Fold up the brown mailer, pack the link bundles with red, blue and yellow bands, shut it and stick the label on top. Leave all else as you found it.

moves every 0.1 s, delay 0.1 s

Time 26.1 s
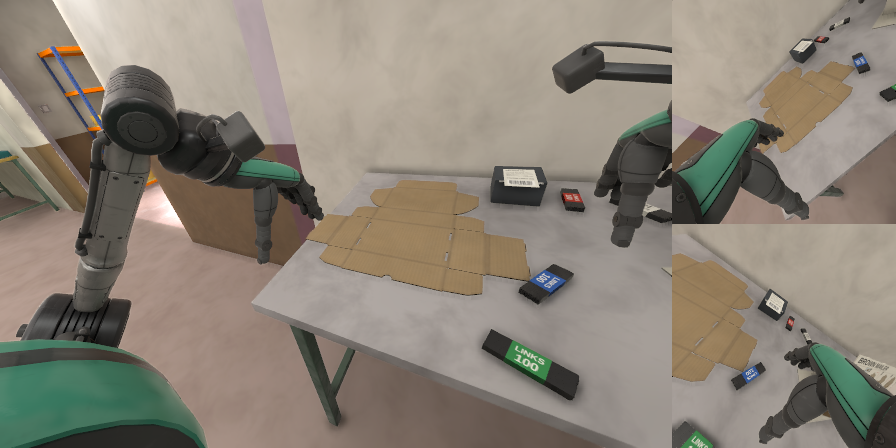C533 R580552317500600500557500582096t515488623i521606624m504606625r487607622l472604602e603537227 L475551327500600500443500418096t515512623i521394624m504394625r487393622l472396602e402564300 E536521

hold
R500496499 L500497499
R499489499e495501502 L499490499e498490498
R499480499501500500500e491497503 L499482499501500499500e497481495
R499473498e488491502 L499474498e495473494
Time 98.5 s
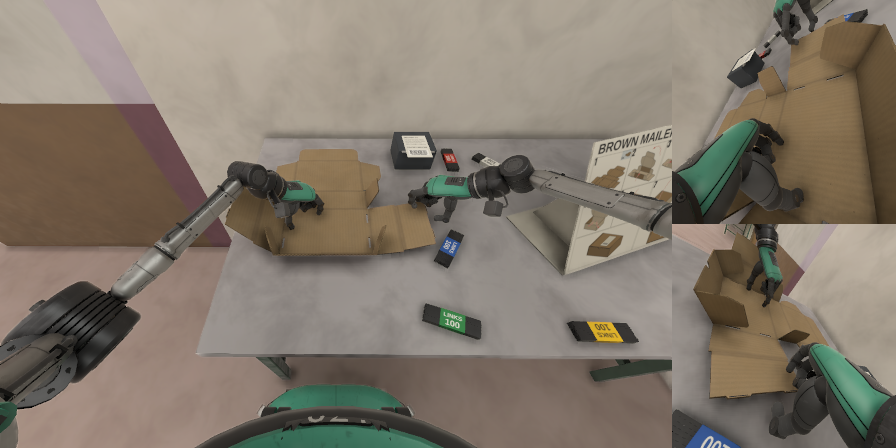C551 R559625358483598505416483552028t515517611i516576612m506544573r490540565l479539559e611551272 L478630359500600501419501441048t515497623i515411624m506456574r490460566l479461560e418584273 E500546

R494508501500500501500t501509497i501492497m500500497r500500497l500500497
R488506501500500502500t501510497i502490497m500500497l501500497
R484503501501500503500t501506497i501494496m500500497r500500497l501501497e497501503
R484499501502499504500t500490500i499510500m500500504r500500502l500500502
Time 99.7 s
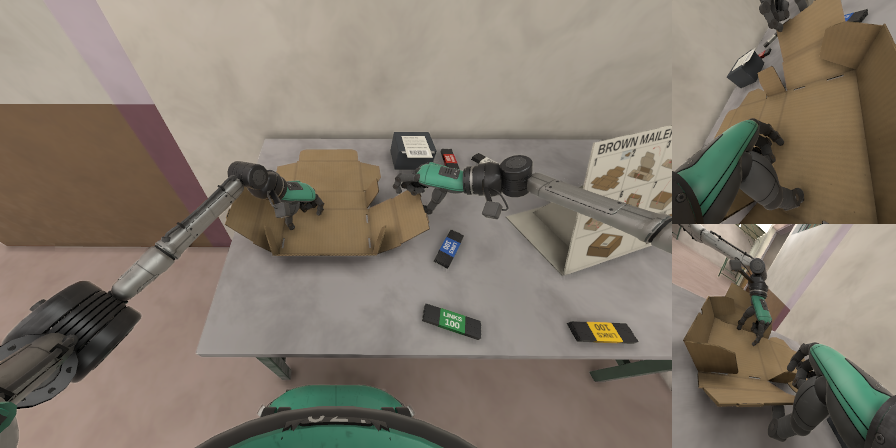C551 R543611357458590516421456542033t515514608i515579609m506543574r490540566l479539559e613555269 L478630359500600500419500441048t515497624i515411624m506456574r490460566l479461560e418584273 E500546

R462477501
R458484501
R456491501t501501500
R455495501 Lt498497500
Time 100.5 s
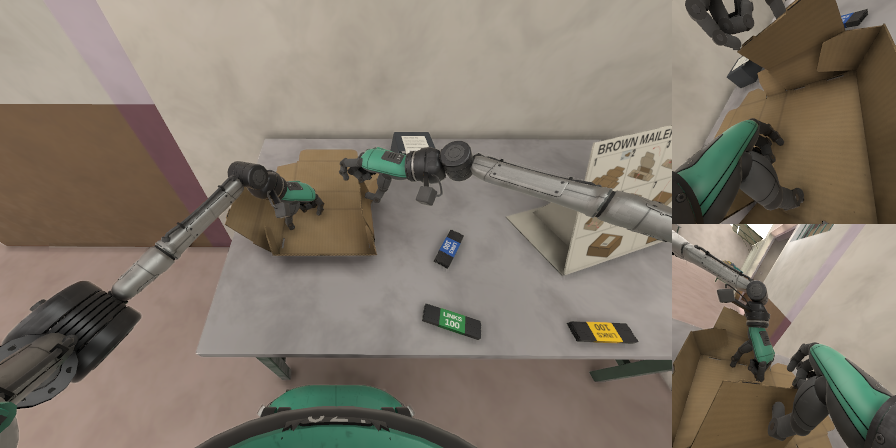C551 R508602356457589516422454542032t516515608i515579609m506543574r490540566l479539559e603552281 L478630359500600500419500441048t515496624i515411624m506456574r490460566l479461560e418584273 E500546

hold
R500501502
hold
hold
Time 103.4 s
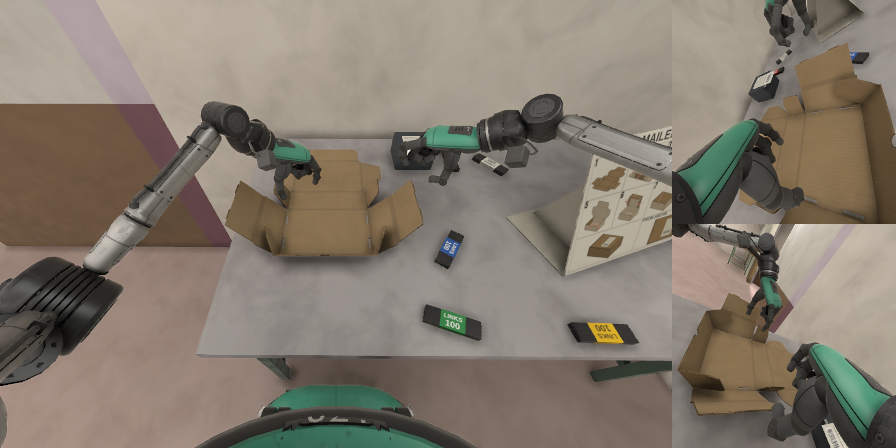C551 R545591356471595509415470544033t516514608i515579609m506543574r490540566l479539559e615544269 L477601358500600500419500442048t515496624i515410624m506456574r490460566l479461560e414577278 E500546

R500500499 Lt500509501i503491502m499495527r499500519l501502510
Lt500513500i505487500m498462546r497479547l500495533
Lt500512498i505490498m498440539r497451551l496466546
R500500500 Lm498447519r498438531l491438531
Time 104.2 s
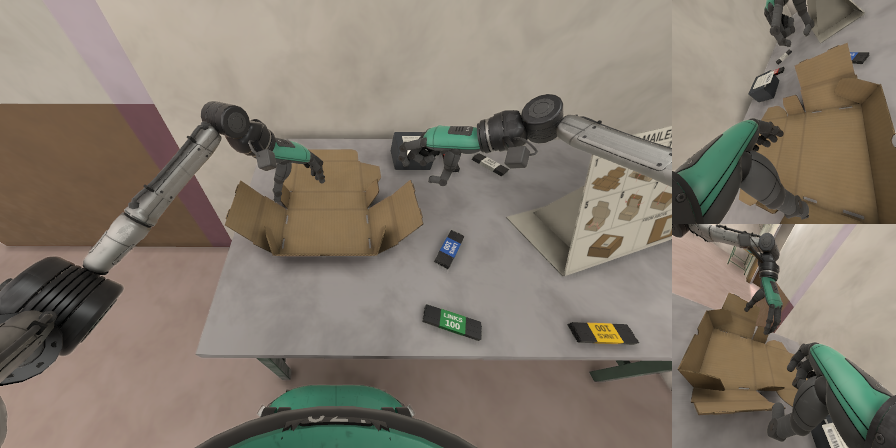C551 R545591356471595509415470544033t516514608i515579609m506543574r490540566l479539559e615544269 L477601358500600500419500442096t515512623i521395624m504394626r488397622l472401605e414577278 E500546

Lr500497500
Ri500501500
Rt501497506i500505507m500500508r500499503l500500501
Rt501490513i502515514m499510530r500497518l501498510
Rt498481514i504522513m498538546r496520547l500506534
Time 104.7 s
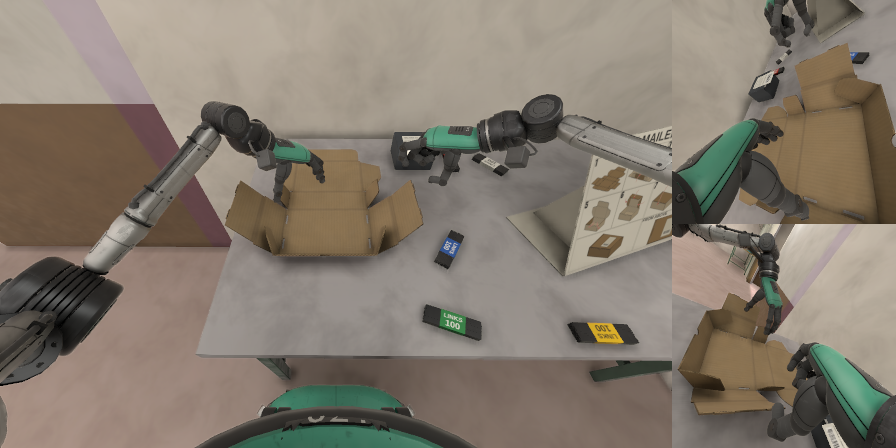C551 R545591356471595509415470544037t517512612i515584615m506543580r491539568l479538560e615544269 L477601358500600500419500442096t515513623i521395624m504394625r488393622l472398604e414577278 E500546

Rt499480508m498559538r495555551l495535547
Rt502485502i503506502m499551518r497560532l491564530
Rt500493499i502503499m500523502r500541507l494551509
Rm500509499r502517498l499525496
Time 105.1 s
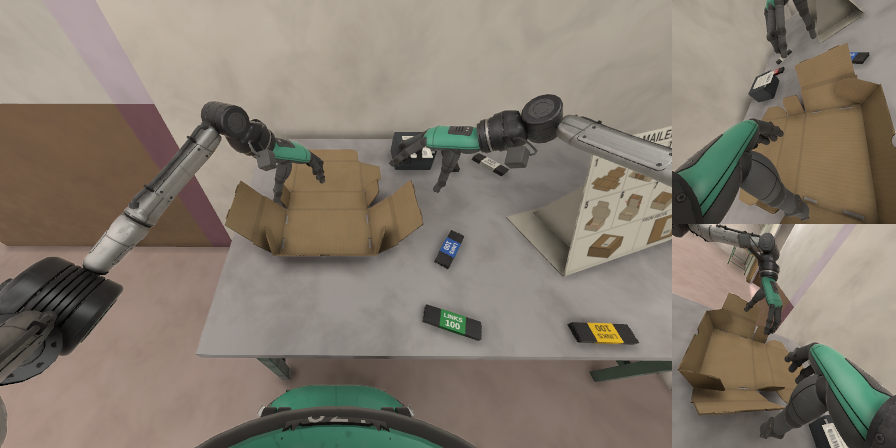C551 R545591356471595509415470544096t517489623i520604625m504602626r486593624l473586609e615544269 L477601358500600500419500442096t515513623i521395624m504394625r488393622l472398604e414577278 E500546

Ri501503499r501510498l501509496
Rm500503500l500507496
Rl499506497
Rr500501500l499502499 Ll500498499
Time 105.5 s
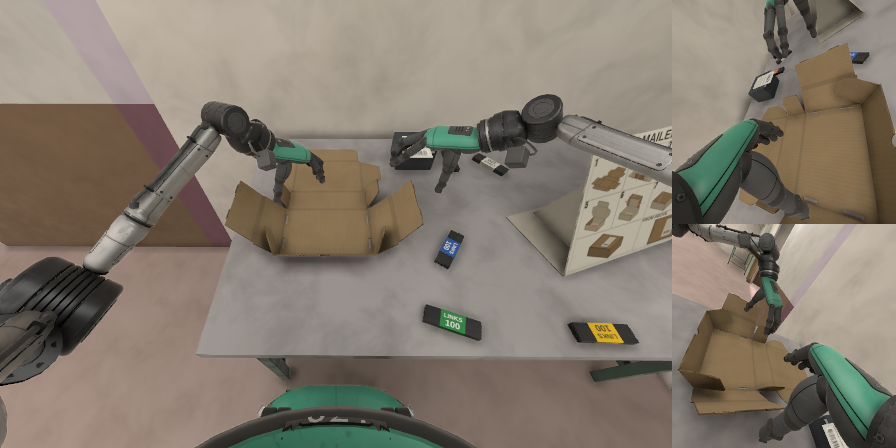C551 R545591356470595509415470544096t515488623i521604625m504606625r488606621l473603603e615544269 L477601358500600500419500442096t515513623i521395624m504394625r488393622l472398603e414577278 E500546

Rl500501500
hold
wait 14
R495501505504494498500t500507502i500498501m500497501r500497500l500498501 L502501488503493499500t500492502i500506502m500502500r500502500l500502501
R490503510508487496500t500513502i500492501m500491501r500492500l500494503e488502516 L504502476506486497500t500487502i500513502m500508500r500508500l500506503
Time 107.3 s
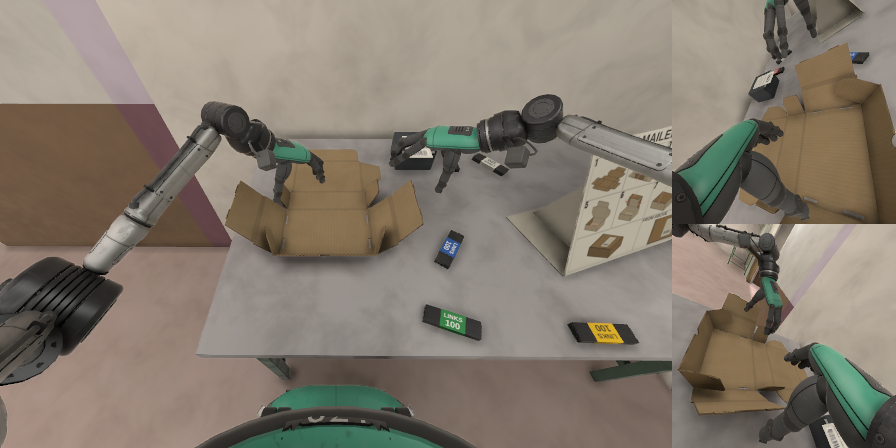C551 R545591356471595509415470544096t515488623i521604625m504606625r487607621l472603603e615544269 L477601358500600500419500442096t515513623i521395624m504394625r488393622l472396602e414577278 E500546

R487505513510483495500t500516501i500489500m500488500r500488500l500490505 L505502468507483495500t500484501i500516501m500512500r500512500l500508504
R487504513511483495500t500512500i500489500m500489500r500488500l500489504 L504501468507483495500t500488500i500512500m500512500r500512500
R487505513511484495500t500509500i500490500m500489500r500488500l500488502 L505502468507483495500t500490500i500511500m500512500r500512500l500505502
R487505513511484495500t500511500i500489500m500488500r500488500l500490501 L506503469507482496500t500489500i500512500m500512500r500512500l501508503
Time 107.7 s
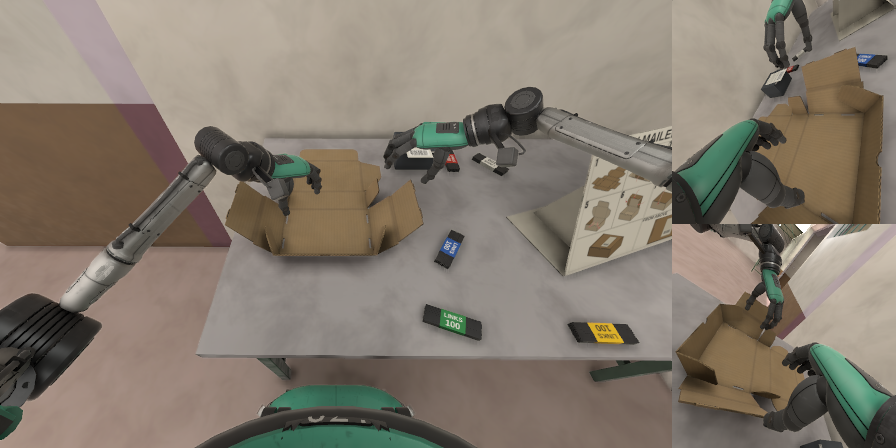C551 R541593361474595515407471522074t515504625i521592625m504594625r488594621l473592608e609545276 L479601347504599510433510426073t515496625i521411625m504406625r488405622l472404606e408583266 E500546

R488508513510484496500t500513500i500490500m500488500r500488500l500489500 L506503469507482496500t500487500i500512500m500512500r500512500l501512502e495514470
R488512514509486496500t500510500i500490500m500488500r500488500l500489500 L506503469507482496500t500489500i500512500m500512500r500512500l500515501
R487521514507490497500t500509500i500488500m500488500r500488500l500496500 L505503469507483495500t500491500i500505500m500512500r500512500l500512500
R487529513505493498500t500501499i500498499m500499499r500495500l500499500 L506502469507483495500t500498500i500505500m500505500r500505500l500510500
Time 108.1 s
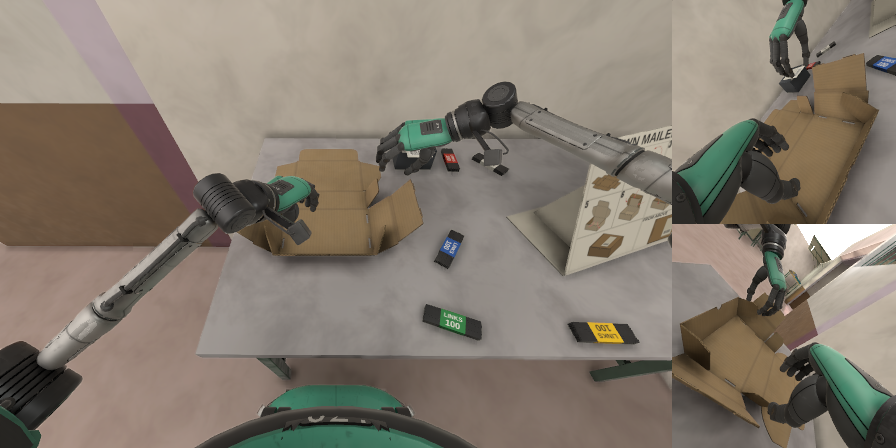C551 R535597368475594524403476495043t515519625i521577626m504577626r488577622l473574609e598549285 L482603333506597523458523412040t515481625i521428626m504423626r488423622l473420609e406591249 E500546

R489535512t501514497i500492499m500496499r500495500l500498500e476513512 L506502470506482496500t500497500i500502500m500505500r500505500
R490535511t500502500i500496500m500496500e477512511 L506503471506483497500t500498499i500502499m500501499
R492532509t500506499i500495500m500497500 L505506476506485497500t501488498i500507499m500504499
R492528507t501517495i500490497m500493498 L504510483505488498500t500498500i500501500m500501500
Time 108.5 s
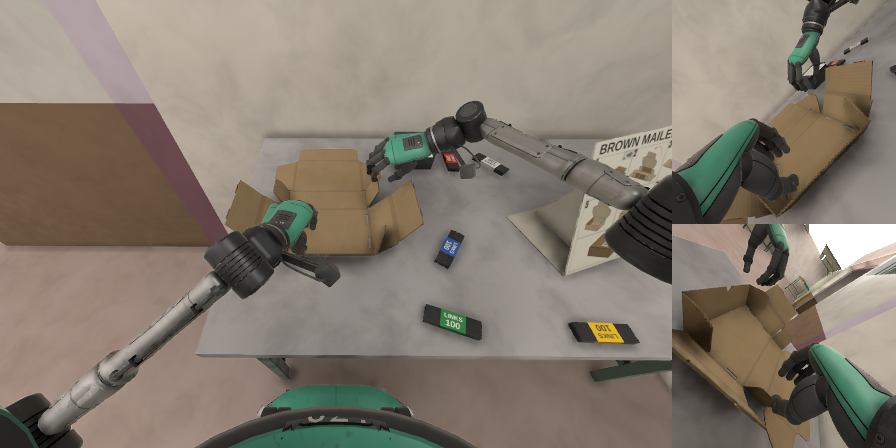C551 R531609372475593525403477489028t516528623i521570625m504572625r488571622l473573609e591553289 L484604323506595532478533408033t515477624i521431625m504429625r488429622l473428609e410596239 E500546

R493524507t499500500i500499500m500499500 L503515493503493499500t500492498i500504499m500503499
R494523506t499492502i500504501m500500501 L502520501501496499500t499504501i500496501m500500501
R496515504 L501523506e500500498
L501524508m500499501
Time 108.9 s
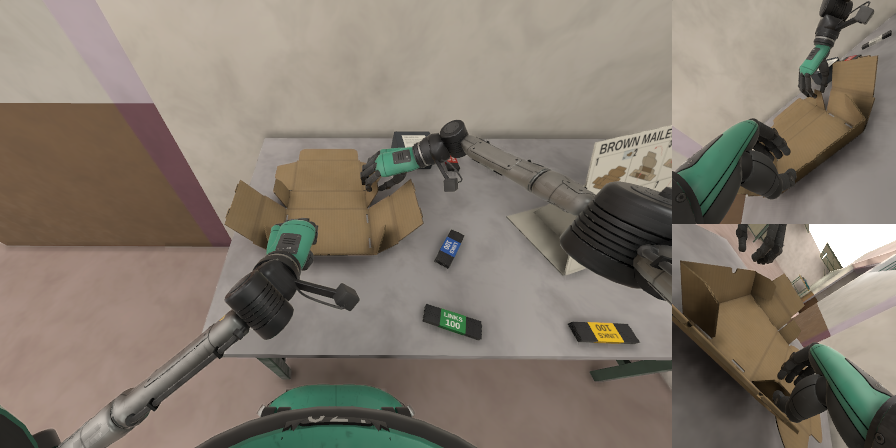C551 R528620375475593525403477490027t515527624i521568625m504569625r488570621l473572609e581559292 L485611320504593537491538408026t515472624i521432625m504431625r488430622l473428609e413599232 E500546

R500500500 L501524509i500499500
L501522509
L501514506
hold
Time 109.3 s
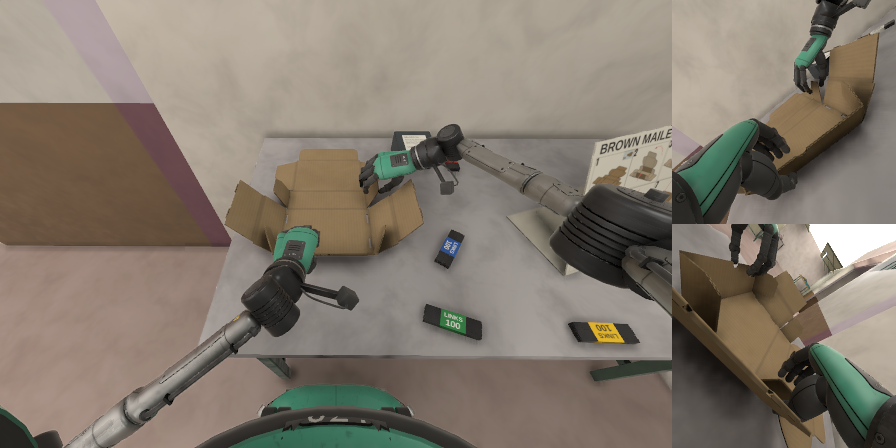C551 R527621375475593526403477490031t515524624i521570625m504570625r488570621l473572609e581559292 L486619323504593537491537408030t515475625i521430626m504430626r488430622l473428609e413599232 E500546

L500500500
hold
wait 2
R501499501 L500500500
hold
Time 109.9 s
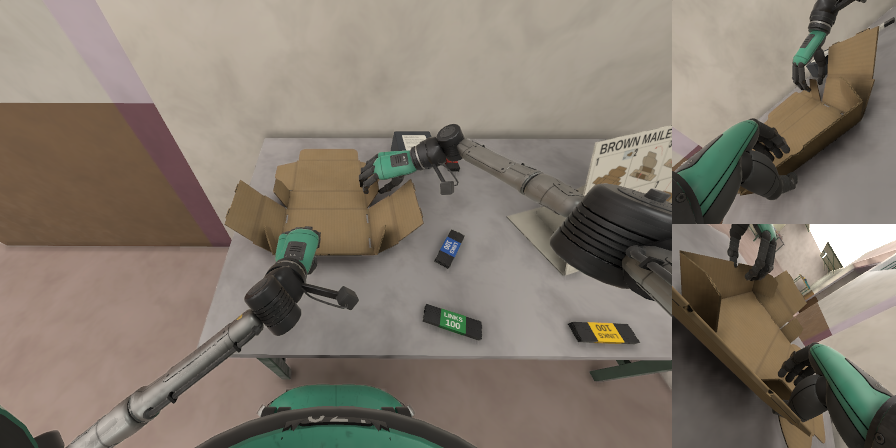C551 R528621375475593526403477490031t515524624i521570625m504570625r488570621l473572609e581559292 L486620324504593537491538408030t515475625i521430626m504430626r488430622l473428609e414599232 E500546

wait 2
Rt500505500i500495500m500495500r500495500l500496500 Lt500494500i500506500m500506500r500505500l500505500
hold
Rt500505500i500495500m500494500r500495500l500495500 Lt500494500i500506500m500506500r500505500l500505500
Rt500504500i500495500m500495500r500495500l500495500 Lt500495500i500506500m500506500r500505500l500505500
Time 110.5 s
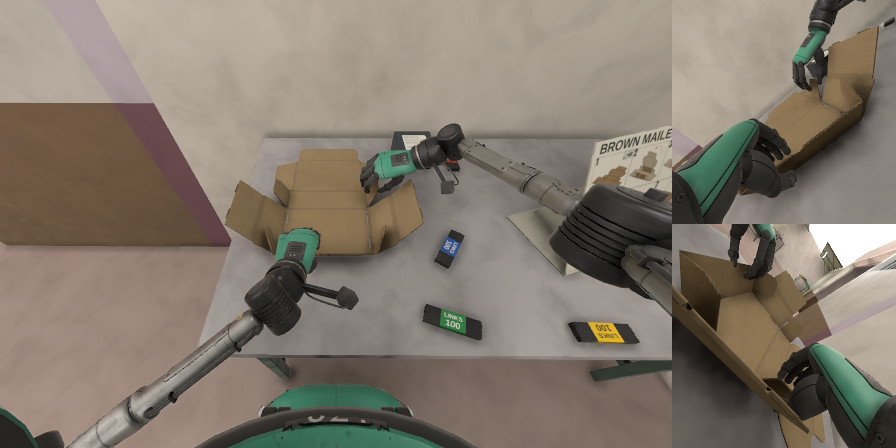C551 R528621376475593526403477490023t515528624i521566625m504566626r488566622l473569609e581558292 L486621324504593537491537408021t515471625i521435626m504435626r488434622l473432609e414599232 E500546

Rt500504500i500495500m500495500r500495500l500495500 Lt500495500i500506500m500506500r500505500l500505500
Rt500504500i500495500m500494500r500495500l500495500 Lt500495500i500506500m500506500r500505500l500505500
Rt500504500i500495500m500494500r500495500l500495500 Lt500495500i500507500m500506500r500505500l500505500
Rt500504500i500495500m500494500r500495500l500494500 Lt500495500i500507500m500506500r500505500l500505500
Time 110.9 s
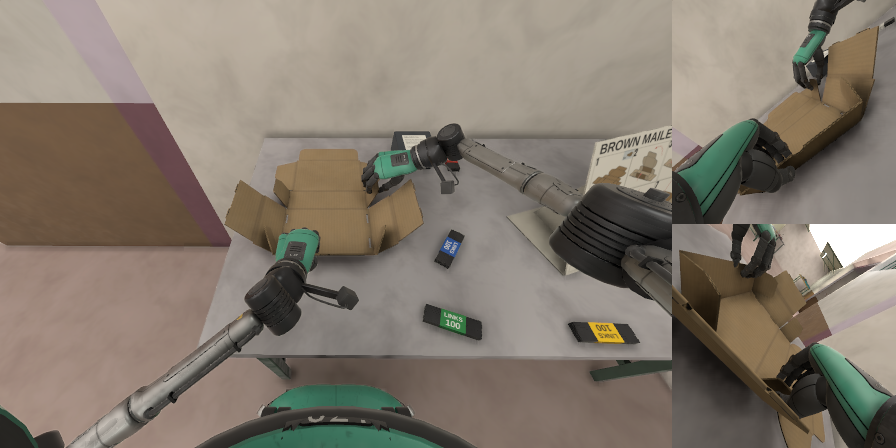C551 R528621376475593526403477490012t515533624i521560626m504560626r488560622l472563609e581558292 L486621324504593537491537408008t515465625i521442626m504442626r488440622l472438609e414599232 E500546

Rt500504500i500494500m500494500r500495500l500494500 Lt500495499i500502499m500506499r500505500l500505500
Rt500504500i500494500m500495500r500495500l500494500 Lt500498499i500504499m500501499r500506500l500506500
Rt500505500i500495500r500496500l500495500 Lt501486495i500509497m500503498r500509500l500509500
Rt500506498i500496498m500498499r500494500l500494500 Lt503474489i499516494m500506497
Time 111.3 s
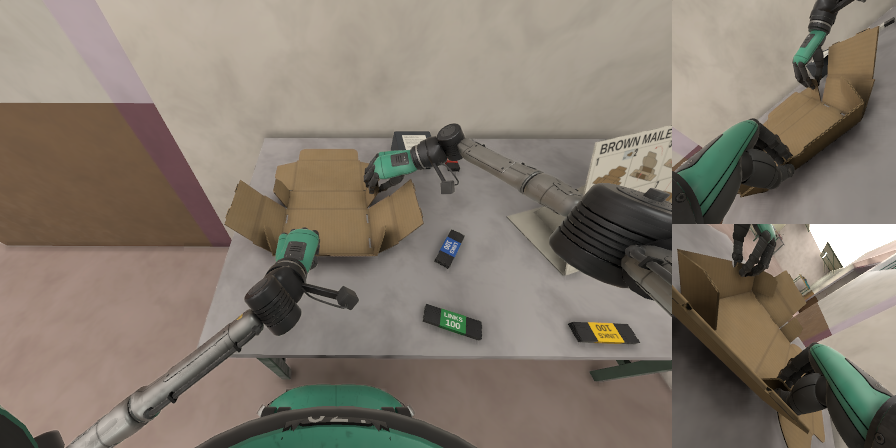C551 R528621376475593526403477490001t515537625i521553626m504552626r488553622l472555610e581558292 L486621324504593537491538408001t515462625i521446626m504447626r488447622l472446609e414599232 E500546

Rt502518492i499490495m500495497r500495500l500495500 Lt504467483i498520490m501509495
Rt504529486i499484492m501492495 Lr501506497
Rt504531484i499482492m501491495r501495498 Lt504467483i498520491r501507496
Rt503531484r501494497 Lm500508496
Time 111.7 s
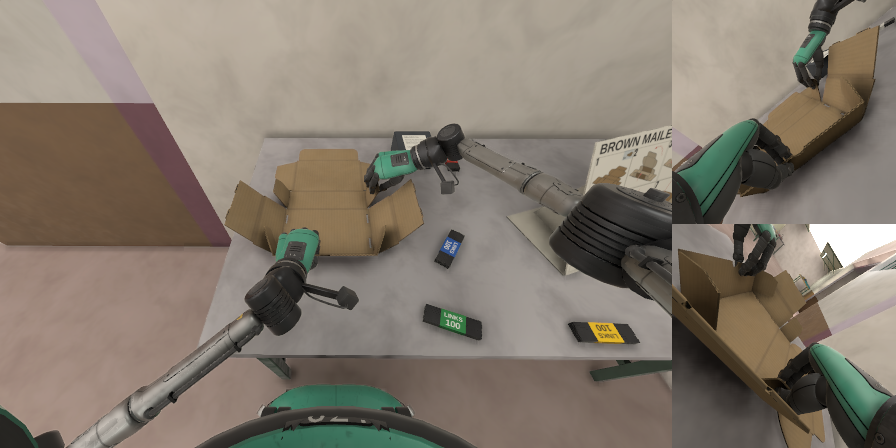C551 R528621376475593526403477490000t516539624i522552625m504551625r487549622l472550610e581558292 L486621324504593537491538408000t515460624i522447626m505448625r487450623l472451609e414599232 E500546

Ri497482491 Li498520491
L500500500500500500500
hold
R499500500500501498500 L500499503496500501500
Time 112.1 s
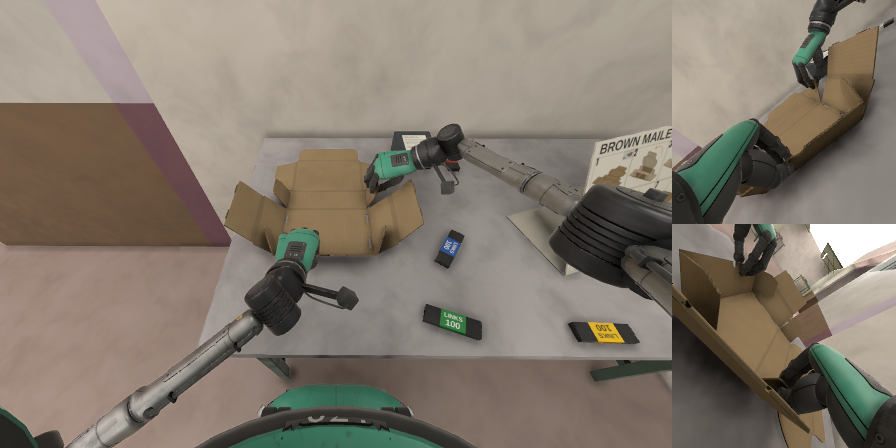C551 R528621376475593526403477489000t515539624i519552625m504551625r487548622l472549610e581559292 L486620324504593538491538408000t515460624i522447626m504449625r486451622l472452609e413599232 E500546

R495501500499502494500 L499498508490499501500
R494502501499502493500 L500497513485499502500
L500498515483500502500
L500499515484500502500
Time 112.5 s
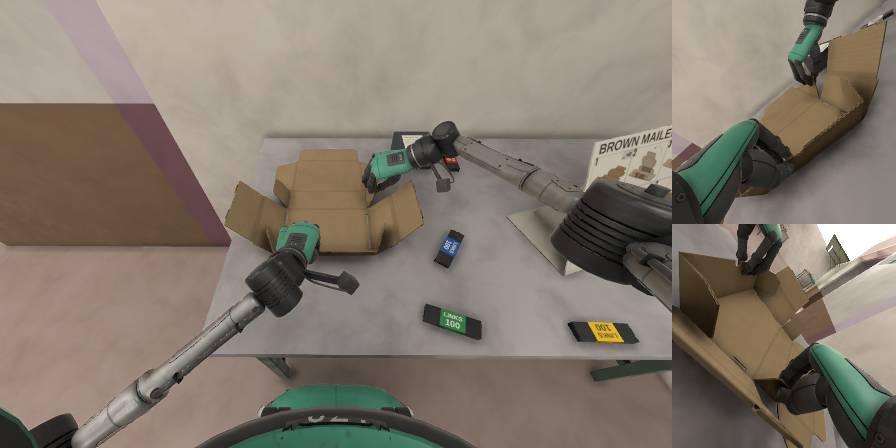C551 R526621376482595526402484491000t515539624i519552625m504551625r487549622l472549610e580557293 L486619327502597524491524403000t515460624i522448626m504449625r486451622l472452609e418600241 E500546

L500500514486500502500
L500503512489500501500m501507497r502507497
L500507509494500501500
L500510506496500501500
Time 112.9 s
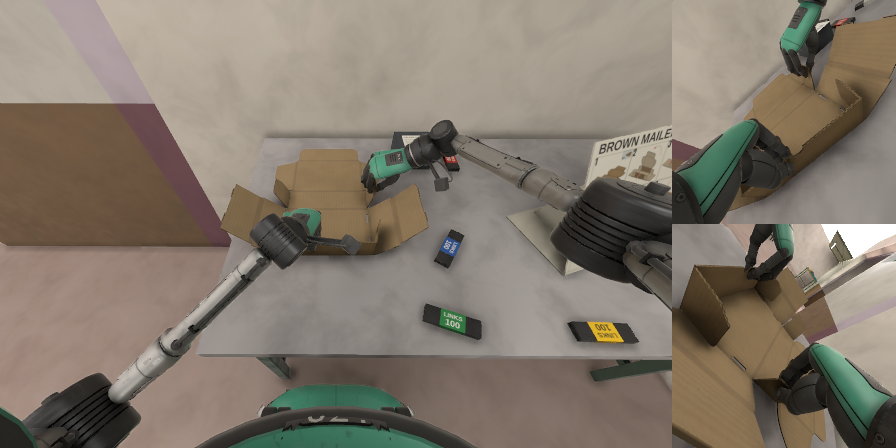C551 R526621376482595526402484491000t515539624i519552625m504551625r487549622l472549610e580557293 L486619331501600507490507401000t515460624i522448626m504449625r487451622l472452609e422599249 E500546

Ri500483492r502493497 L500513505
L500514504m500508495r502506497
L500514503
Rt502531485i497484493 L500514501498499501500
